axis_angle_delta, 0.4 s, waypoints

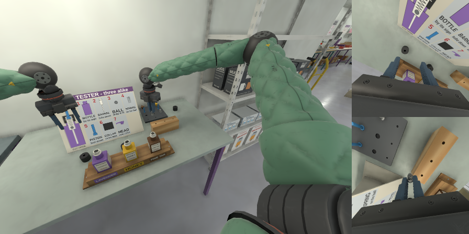R 770 -180 151, 1 0 -100, -76 -65 -1, 14. L 720 204 212, 0 0 -100, 34 -94 0, 54. Base. Camera 143 -38 540, 73 -36 -58, -44 -90 0

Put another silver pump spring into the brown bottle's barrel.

right position: -15.5 4.5 4.5; rotation: 0.16 0.98 0.09 0.5; gripper: 1.1
left position: 0.0 0.0 0.0
base: 0.0 0.0 0.0
